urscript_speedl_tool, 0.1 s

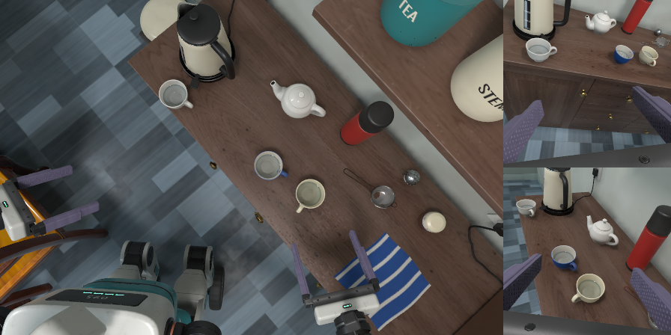R 171 852 -94, -18 53 83, 98 -2 22, 128. L -407 865 34, 70 62 36, 66 -38 -64, 128. Camera 1962, 0 100 10, 100 0 0

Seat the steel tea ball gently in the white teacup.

speedl(in_tool([-0.007, 0.205, 0.109, -0.41, -0.11, 0.34]), a=5) # right
rq_move(22) # right
speedl(in_tool([0.000, 0.000, 0.000, 0.00, 0.00, 0.00]), a=5) # left
rq_move(0) # left
